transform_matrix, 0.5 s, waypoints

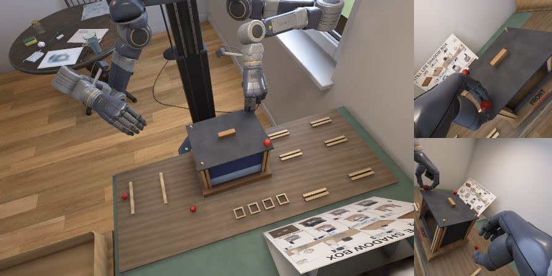R 409 -277 1157, 14 39 -91, 77 53 35, 32, tips 15 23 124, 21 70 126, 4 70 125, -13 71 122, -28 72 109. L 418 106 1094, 0 0 -100, -96 26 0, 16, tips 15 -30 124, 24 -60 125, 6 -62 126, -10 -42 56, -22 -41 51. Base. Camera 953 -127 1708, -59 7 -80, 27 95 -12
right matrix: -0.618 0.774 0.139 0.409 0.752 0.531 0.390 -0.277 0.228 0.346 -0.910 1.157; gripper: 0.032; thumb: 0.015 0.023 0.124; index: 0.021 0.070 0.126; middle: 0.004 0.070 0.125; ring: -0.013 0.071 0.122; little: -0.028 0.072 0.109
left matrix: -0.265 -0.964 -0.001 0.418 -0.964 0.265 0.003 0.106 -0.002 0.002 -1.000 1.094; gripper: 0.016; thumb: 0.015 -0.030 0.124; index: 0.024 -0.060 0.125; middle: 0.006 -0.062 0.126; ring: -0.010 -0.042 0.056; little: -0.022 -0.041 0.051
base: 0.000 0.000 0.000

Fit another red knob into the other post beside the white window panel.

right thumb: 0.016 0.023 0.124; middle: 0.004 0.069 0.125
left matrix: -0.265 -0.964 -0.001 0.419 -0.964 0.265 0.002 0.106 -0.002 0.002 -1.000 1.084; gripper: 0.001; thumb: 0.016 -0.045 0.120; index: 0.023 -0.054 0.123; middle: 0.006 -0.054 0.122; ring: -0.011 -0.042 0.057; little: -0.021 -0.041 0.052
